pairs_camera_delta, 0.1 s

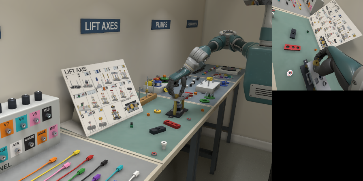R 206 19 1385, -3 96 28, -98 2 -17, 18, tips 15 30 124, 25 64 126, 6 64 125, -10 40 61, -21 40 56. Base. Camera 504, 5 -96 -27

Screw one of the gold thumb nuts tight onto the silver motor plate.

position x=+0 y=+3 z=+1 rotation rx=+0.2 ry=-10.7 rz=-2.6 grip=-15 thumb thumb_x=+1 thumb_y=+13 thumb_z=-4 index index_x=-2 index_y=-10 index_z=-3 middle middle_x=+0 middle_y=-6 middle_z=-2 ring ring_x=+0 ring_y=+1 ring_z=-3 little little_x=+0 little_y=+0 little_z=-2 | base forward=+0 left=+0 turn_left=+0.0
